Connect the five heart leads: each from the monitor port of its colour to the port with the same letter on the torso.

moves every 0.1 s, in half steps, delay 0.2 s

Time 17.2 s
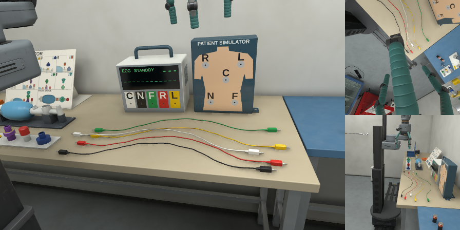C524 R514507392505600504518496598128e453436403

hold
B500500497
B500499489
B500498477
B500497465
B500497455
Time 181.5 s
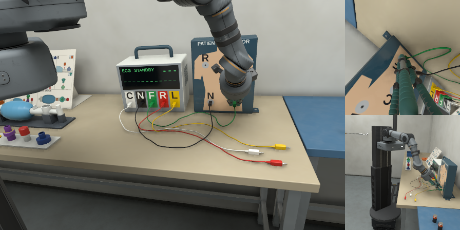C524 R552587467516570570486572432016e512486398

R499492496500502500500
R497474483500508500500
R495462469500516502500
R494464461498526502500
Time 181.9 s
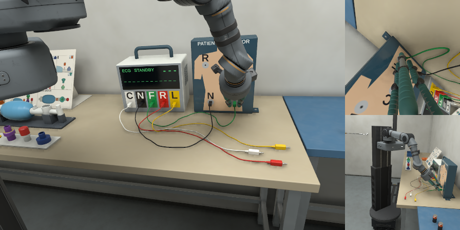C524 R551587467516570569485571431026e512486398

R492478458498532502500
R488490458496534501500e450476480
R489496454493536503500e452482486
R489500454493536505500e455482491
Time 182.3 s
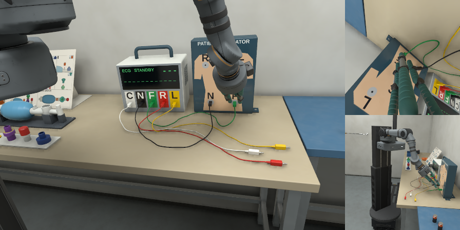C524 R550580458529571563471570435026e504475393

R489504456493536505500e462488500
R489508456493536505500e462494500
R489508456495536505500e467492505
R487510453497538506500e474492512
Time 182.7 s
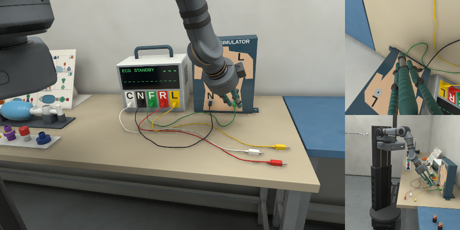C524 R547580448542576550452566442026e495472391

R489508454497538504500e477492517
R491510454498538502500
R491508454498538500500
R489508454500538498500
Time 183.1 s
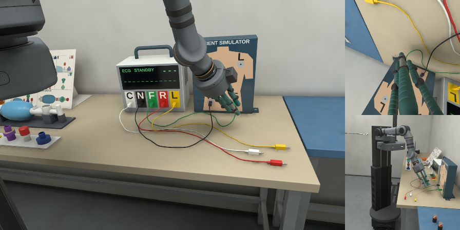C524 R545582439551578537437563454026e491471393

R489508452501538496500
R489508452501538494500
R489508454501538492500
R489508456501536492500
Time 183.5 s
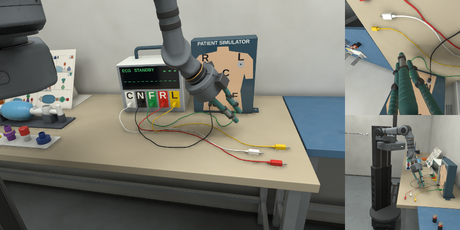C524 R542584427561577520427564475026e486471398

R491508456499536492500
R491510454499538492500
R491512452499538492500
R495514455499536492500
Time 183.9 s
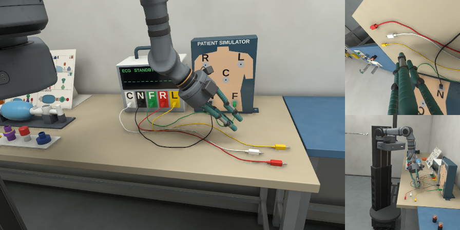C524 R540585419567574506427568493026e483473402

R499516457499534494500
R505518468498528498500
R509518481498520500500
R507512491500512500500
